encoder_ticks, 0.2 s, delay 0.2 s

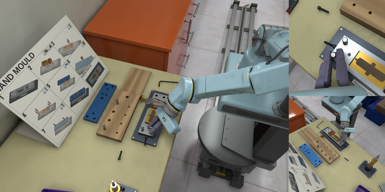R joints -96 58 -58 122 128 47 62, 408 442 797, 51 51 -70, 70 -71 -1, 8. Torso joints 428. Camera 289 852 1520, 21 -58 -79, -95 -33 -1
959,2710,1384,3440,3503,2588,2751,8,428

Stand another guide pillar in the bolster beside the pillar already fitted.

962,2705,1388,3436,3493,2576,2760,23,428
